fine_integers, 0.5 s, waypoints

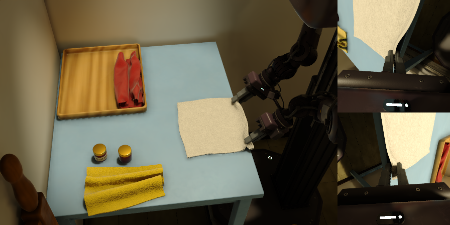R 184 -103 20, 70 0 -71, 71 0 70, 13. L 186 81 19, 67 0 -74, -73 -17 -66, 3. Base. Camera 547 810 1039, -8 -65 -75, -99 12 0
18424,-10329,1987,17599,17626,7239,1283,18556,8078,1925,-19675,16544,-7556,290,0,0,0

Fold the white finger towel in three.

18811,-10331,3351,18338,18349,6421,993,18982,8065,3620,-20039,17287,-6685,445,-14,11,2
